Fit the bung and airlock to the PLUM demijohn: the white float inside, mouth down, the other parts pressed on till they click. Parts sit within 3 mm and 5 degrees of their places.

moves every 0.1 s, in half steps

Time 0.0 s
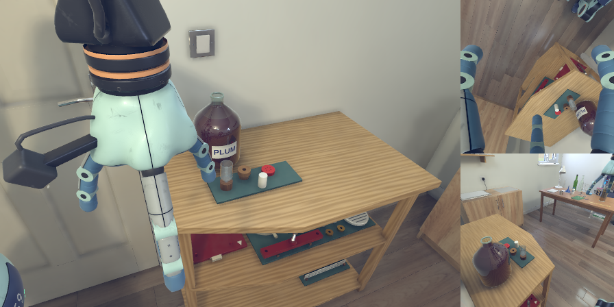C536 R483558304501600500464500593142t500418647i571541647m429541647e399475313

hold
B504501500
B515504500
B529509500
B542513501
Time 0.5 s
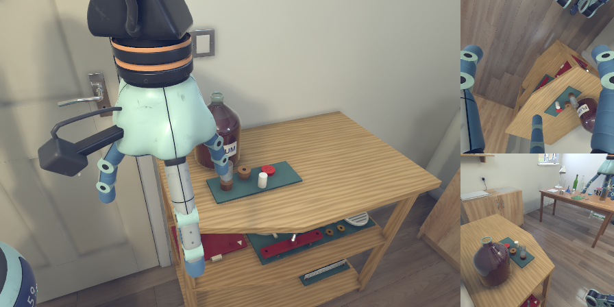C536 R490558309501600500464500593142t500418647i571541647m429541647e404475317

B551516501
B555517501
B553516500
B549514500
B539511500
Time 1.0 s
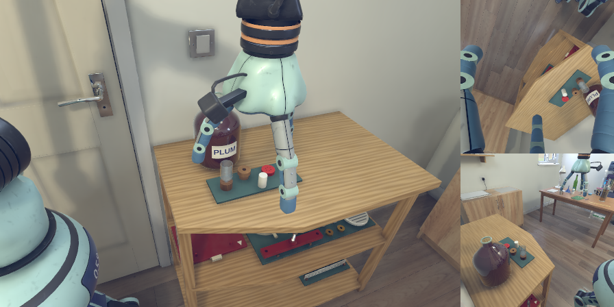C536 R514559329501600500464501593142t500418647i571541647m429541647e428475335

B527508501
B513504501
hold
hold
hold
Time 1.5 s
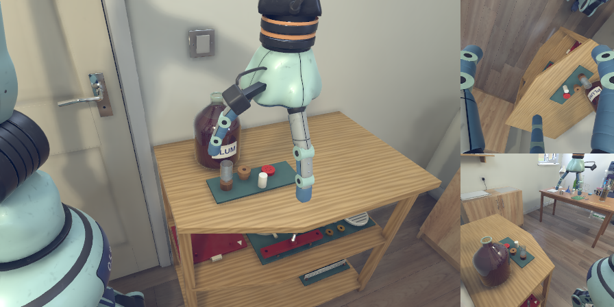C536 R518558331501600500464500593142t500418647i571541647m429541647e434475340

hold
hold
hold
hold
R498510514t500508500i493496500m507496500
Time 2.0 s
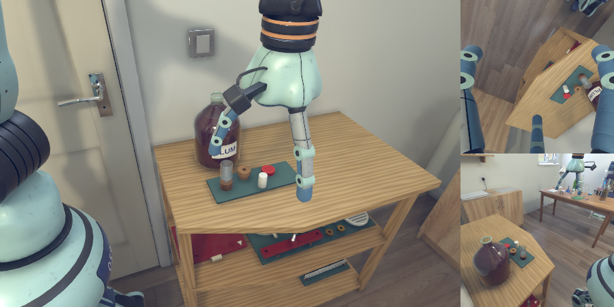C536 R518559332501600500464500593142t500418647i570541647m430541647e434475340

R501522532t500512500i490494500m510494500
R499538554t500511500i490495500m510495500
R498550570t500508499i491495499m509495499
R498556580t500506500i491495500m509495500
R500560584t500505500i491494500m509494500
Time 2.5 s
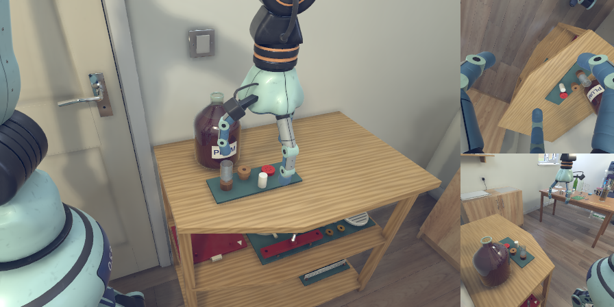C536 R518569347501600499464501593114t500434647i556532647m444532647e437475342

R500562588t500506500i490494500m510494500
R498562588t500507500i490494500m510494500
R498562586t500508500i490494500m510494500
R498562586t500508500i490494500m510494500
R500562586t500508500i490494500m510494500
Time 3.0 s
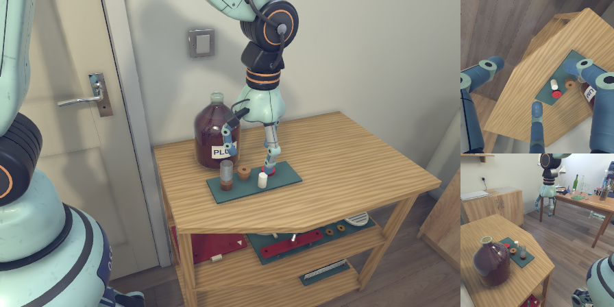C536 R518588374501600499464501593081t500446647i539523647m461523647e447479349

R500560586t500508500i489494500m511494500
R500560586t500508500i495498500m505498500
R498562586t500511500i495498500m505498500
R500562586t500512500
R500560586t500503499i494496498m506496498
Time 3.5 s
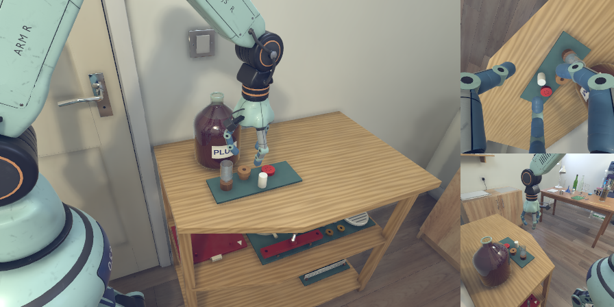C536 R518603395501600499464501593059t500460647i531518647m469518647e458488361

R500562586t500513497i481488493m519488493
R500562586t500505499i495497499m505497499
R500562586t500514497i488493496m512493496
R500562584t500497501i511506503m489506503
R500566572
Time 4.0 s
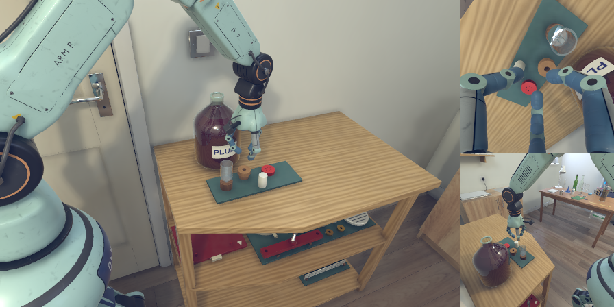C536 R518621419500600500464500593032t500472644i519511643m481511643e467501377

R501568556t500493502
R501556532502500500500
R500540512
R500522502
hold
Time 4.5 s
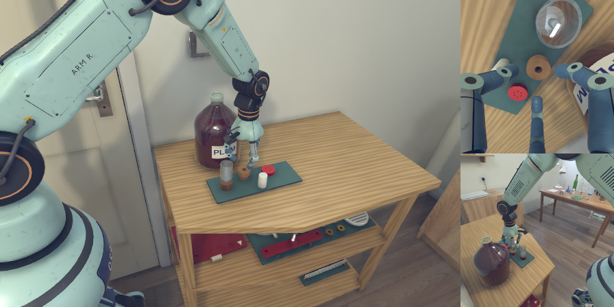C536 R518634427500600500464500593054t500465646i530517646m470517646e472511385

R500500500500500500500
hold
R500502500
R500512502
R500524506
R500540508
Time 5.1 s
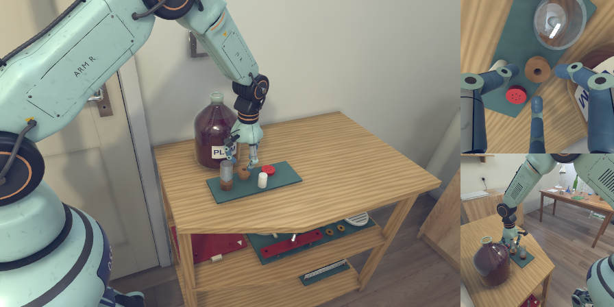C536 R518637428500600500464500593054t500465646i530517646m470517646e473513386

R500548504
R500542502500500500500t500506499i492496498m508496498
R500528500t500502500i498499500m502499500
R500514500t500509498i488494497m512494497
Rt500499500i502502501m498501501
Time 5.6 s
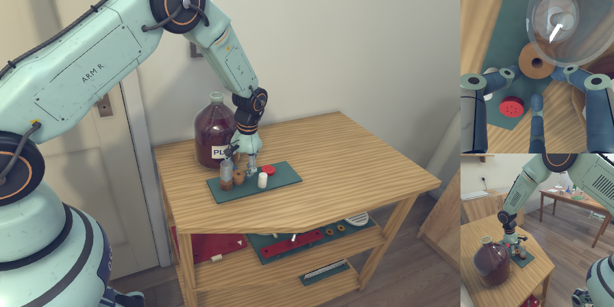C536 R518646429500600500464500593039t500471645i523513645m477513645e475519389

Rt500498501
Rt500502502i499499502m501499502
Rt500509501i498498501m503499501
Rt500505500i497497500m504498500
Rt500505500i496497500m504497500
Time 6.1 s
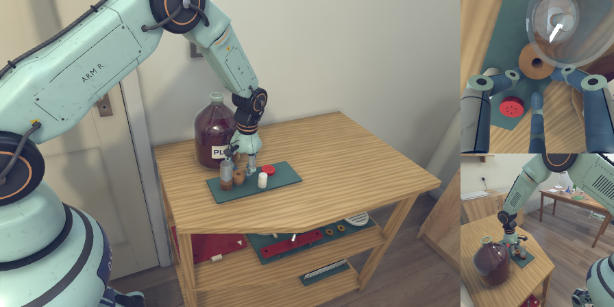C536 R518646428500600500464500593036t500475647i524513647m477513647e475519389

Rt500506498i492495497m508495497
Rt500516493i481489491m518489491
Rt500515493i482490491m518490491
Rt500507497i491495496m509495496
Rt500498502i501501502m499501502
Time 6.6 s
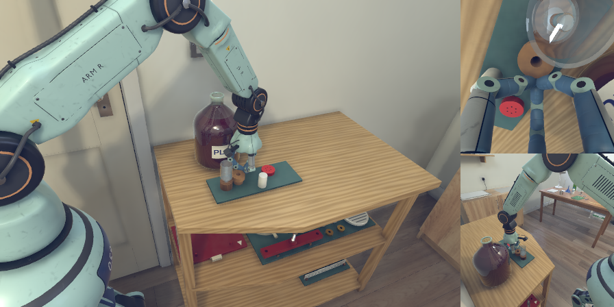C536 R518646428500600500464500593000t500490641i507503639m494503639e475519389

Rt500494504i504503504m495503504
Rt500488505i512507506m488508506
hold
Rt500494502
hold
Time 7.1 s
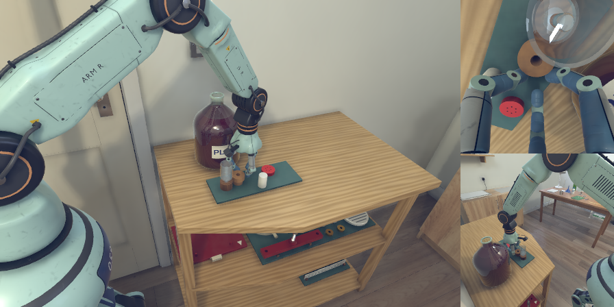C536 R518646428500600500464500593027t500478647i518510646m482511646e475519389

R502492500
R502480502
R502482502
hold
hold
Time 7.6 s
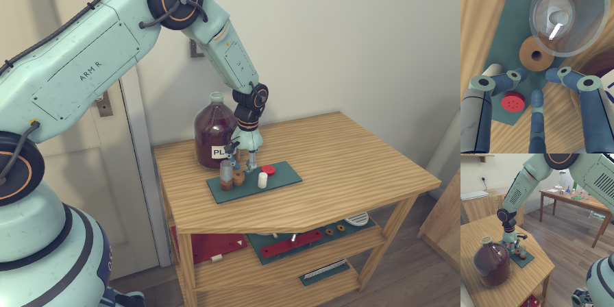C536 R518643429500600500464500593028t500477647i519511646m481511646e475517388

R500486500
R498472496500502500500t500494500i506503501m494503501
R492474490500510500500t500488500i511507501m489506501
R488482486500518500500i510506500
R488490484500524500500
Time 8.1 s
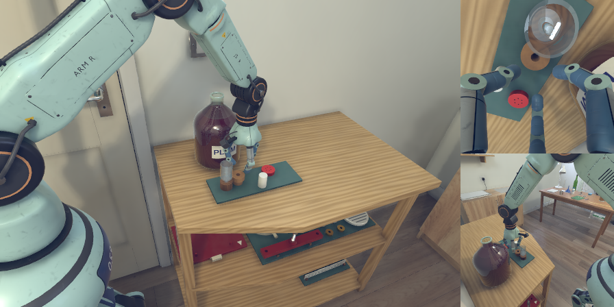C536 R516637426500600500473500596050t500466647i528516647m472517647e472513386

R488496482500530500500
R488500482500532500500
R486508484498530500500m499500499
R490522488498520500500
R492536492500508502500
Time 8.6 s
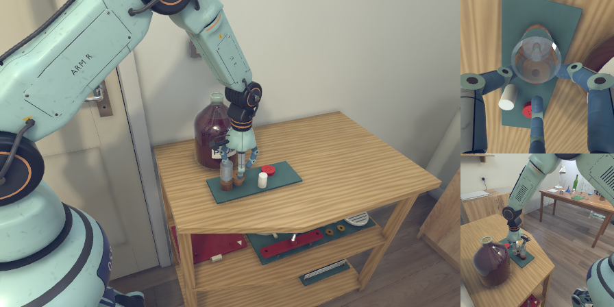C536 R513641422500600500497500600053t500465647i530517646m470517646e472511385

R496538494
R500530498
R500516500
R500506500
hold
hold
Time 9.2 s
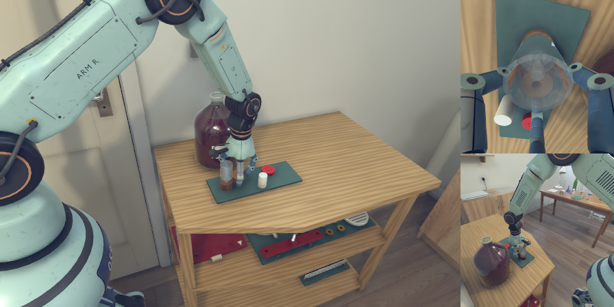C536 R513646422500600500497500600053t500465647i530517646m470517646e474515386

Rt500512500i490494500m510495500
hold
Rt500506500i491495500m509495500
Rt500502499i499499499m501499499
Rt500514494i483491492m516491493
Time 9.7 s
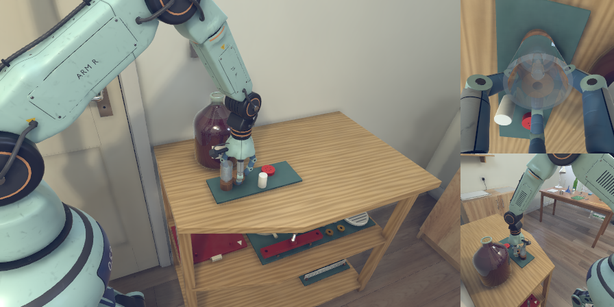C536 R513646422500600500497500600039t500473647i524513647m476514647e474515386

Rt500526487i470483481m529483482
Rt500533481i462478472m538478472
Rt500533481i461478471m538477471
Ri461477470m538477471
Rt500532481
Rm538477470
hold
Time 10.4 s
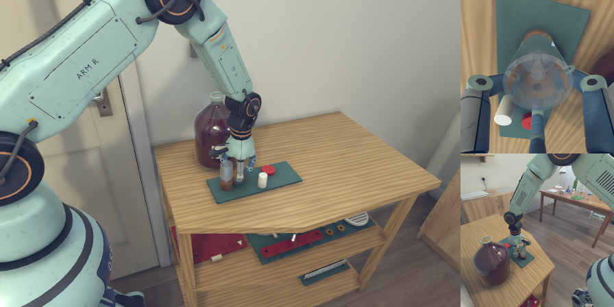C536 R513646422500600500497500600035t500477646i522513646m478514646e474515386

hold
R502482502
R506460504
R508434506
R510416510
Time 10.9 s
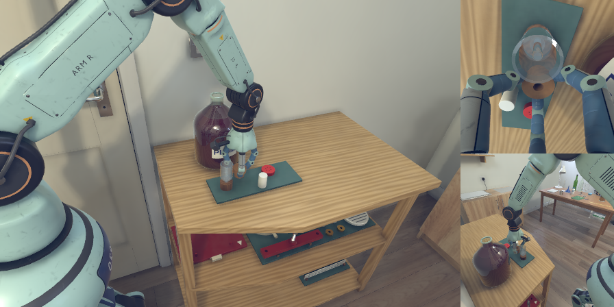C536 R514637423500600500497500600034t500476646i522513646m478514646e472510384

R508404514500502500500
R503398520
R491400528
R483402536
R479404539
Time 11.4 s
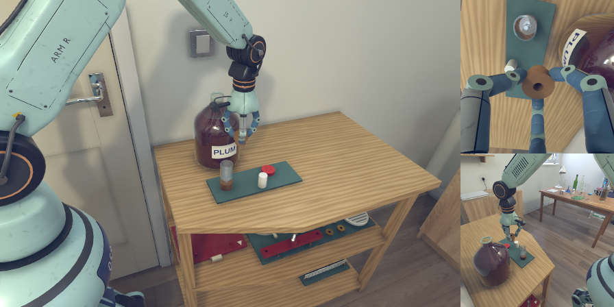C536 R513610429500600500498500600034t500476646i523513646m478514646e462498379

R477406541
R475406543500500500500
R473408545
R469416553
R466430563
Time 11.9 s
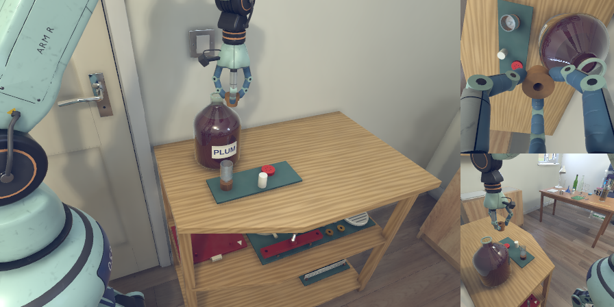C536 R505584442500600500498500600034t500476646i523513646m478514645e453492379

R462450571
R460470573500500500500i460478469m538476471
R468486561
R479496539
R490500518
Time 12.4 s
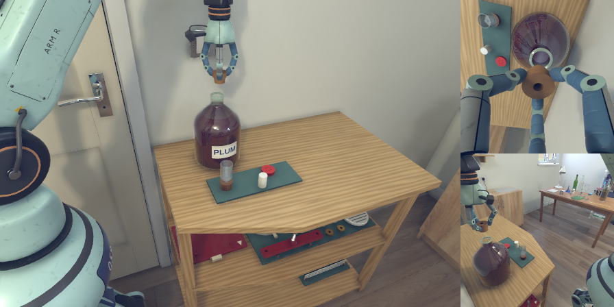C536 R496577458500600500498500600034t500476646i522513646m478514646e451496387

R498500506
hold
hold
R498510498
R498522496
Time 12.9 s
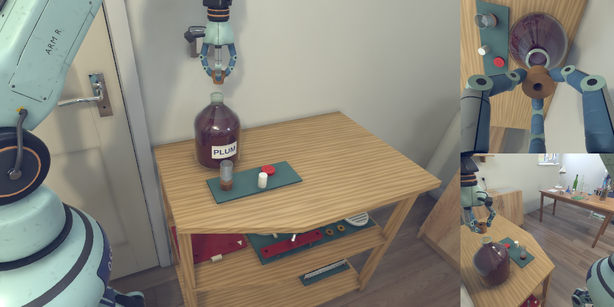C536 R496578459500600500498500600034t500476646i522513646m478514646e451496387

R496532496
R496538496500500502500
R496540498
R498540498
R498534498
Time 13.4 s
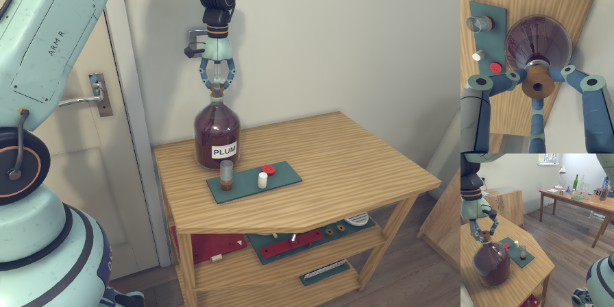C536 R495589458499600500498500600034t500476646i522513646m478514646e452498388

R498528498
R500522500
R500518500
R500518500
R500524500
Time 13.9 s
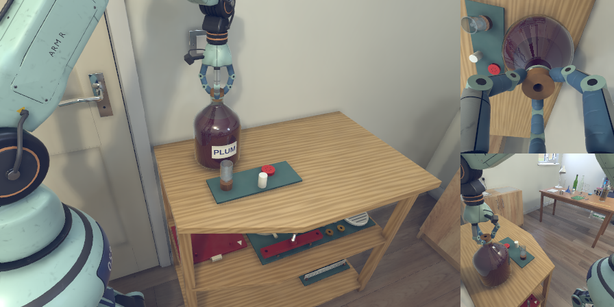C536 R495592458500600501498499600034t500477645i522513645m478514645e452498389

R500524500t500532481i461477471m538477471
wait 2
R502514500
R502504500
R500500500
R500496500
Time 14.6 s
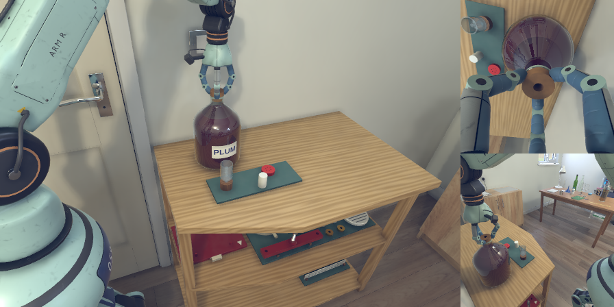C536 R495592458500600501498499600034t500477645i522513646m478514645e452499389

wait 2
Rt500525487i469482480m531482481
R500498500t500509496i488493495m512493495
Rt500499500i501500500m499500500
R500496500t500497500i502501500m498501500
R500484500t500496500i504502500m496502500
R502470496i501501500m499501500
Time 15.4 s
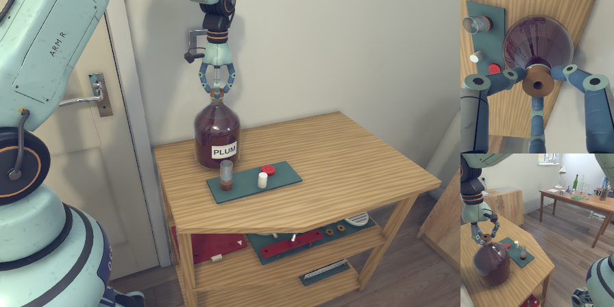C536 R495590458499600500498500600041t500473646i525515646m475515646e452498389

R505458476t500497500i502501500m498501500
R511458454t500497500
R514486432
R518518418t500498500m499500500
R518546420i501500500
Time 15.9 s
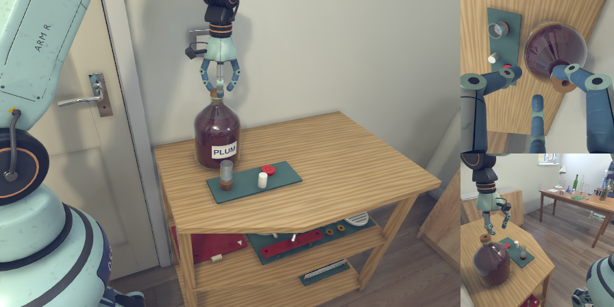C536 R498585444500600501498499600047t500469646i527516646m473516646e450491379

R514562430
R512574438
R511580446
R511584448t500499500
R511582450
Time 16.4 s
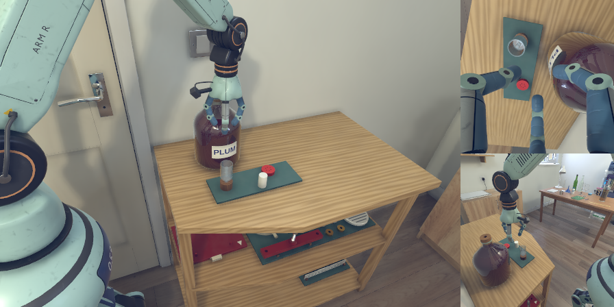C536 R502606427499600500498500600048t500468646i528516646m473516646e455491375

R509576454
R507568458
R505550468
R503532480
R502516492
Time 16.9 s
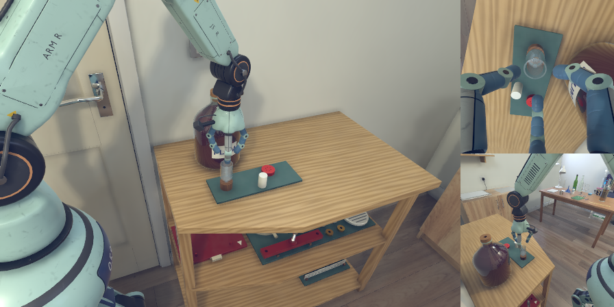C536 R504622417499600500498500600049t500467646i528516646m473516646e461496376

hold
R500500500
hold
R500502500
R500514500500500498500
R500530498
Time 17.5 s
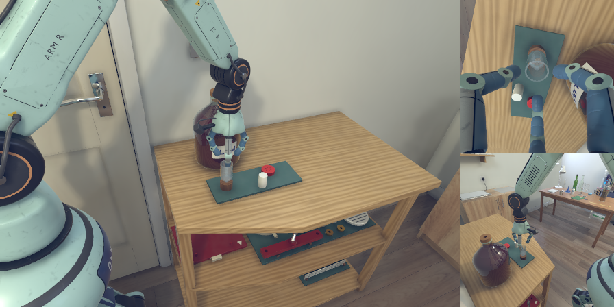C536 R504623417500600500498500600049t500467646i528516646m473516646e462496377

R500548498
R500558500t500502500i498499500m501499500
R500548500t500506499i491495497m508495498
R500534500t500502500i499500500m501499500
R500518500t500508498i489494496m510494496
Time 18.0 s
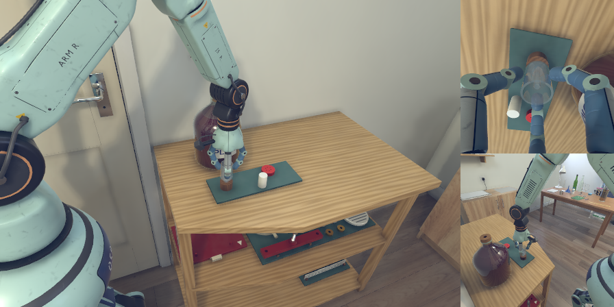C536 R504636416500600500498500600039t500471645i523513645m477514645e467503381

R500504500t500498501i503502501m497502501
hold
Rt500502500i497498500m503498500
Rt500518493i478487490m522487490
Rt500530485i465480477m535480477
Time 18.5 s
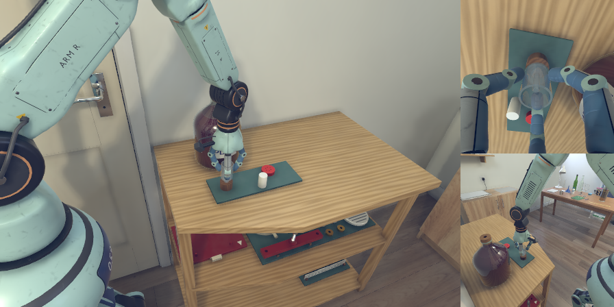C536 R504637416500600500498500600033t500474645i520512645m480512645e467504381

Rt500504499i495497499m504498499
Rt500516493i480489489m519489490
Rt500528485i467481476m532482477
Rt500531483i464479471m536480472
hold
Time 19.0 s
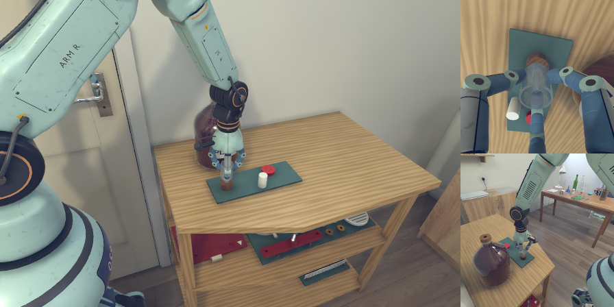C536 R504637416500600500498500600030t500476645i519512645m481511645e467504381

Ri465478472m535480473
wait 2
R500482500
R500460500
R500434502
R498416504
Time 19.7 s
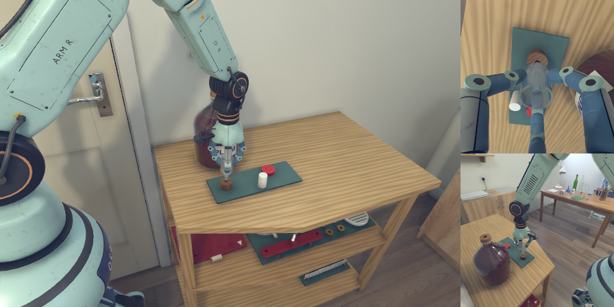C536 R504628417501600500498500600030t500475645i519512645m481511644e464499378

R498404512
R497402524
R493404536
R491406546
R491408550
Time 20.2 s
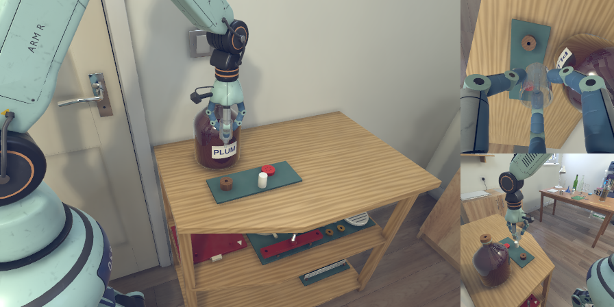C536 R502602424501600500498500600030t500475645i520512645m481511644e453489373

R491408552
R489412552
R489414554
R488422564
R484434574
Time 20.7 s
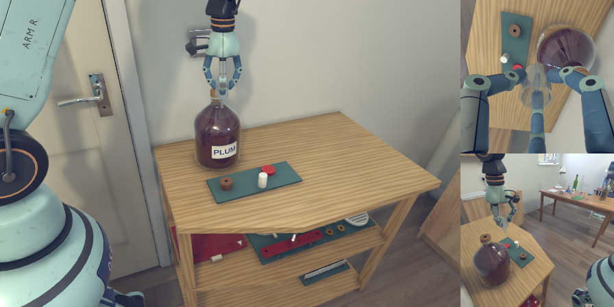C536 R499577439501600500498500600030t500475645i520512645m481511644e448487374

R484454582i465477471
R484472582
R488488566
R491498544500500500500
R495500520
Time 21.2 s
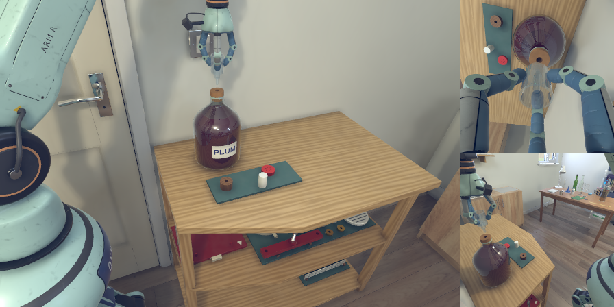C536 R495569458500600500498500600030t500475645i520512645m481511644e449495386

hold
hold
hold
R502512500
R504524500498498500500
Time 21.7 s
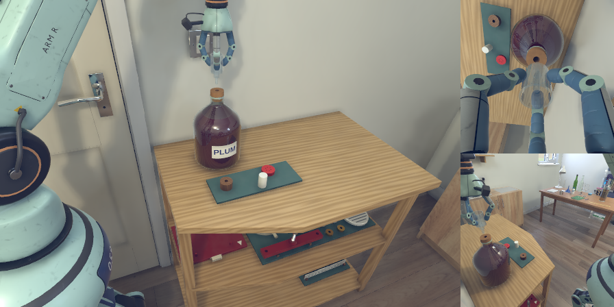C536 R495570459500600500498500600030t500475645i520512645m481511644e449495386

R502534500
R502538502498500500500
R500534500
R500528500
R500520500
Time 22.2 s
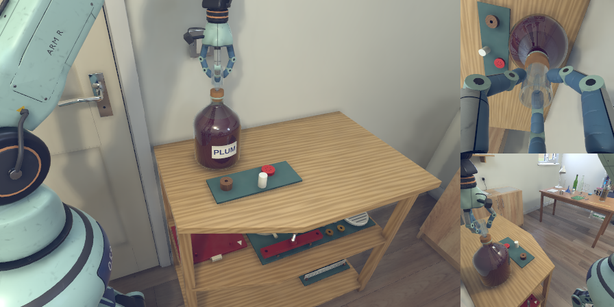C536 R495579459500600498498502600030t500475645i520511645m481511644e451497388

R500514500
R500516500
R500520500
R500520500i465477472m533480475
Ri464480473m534480474
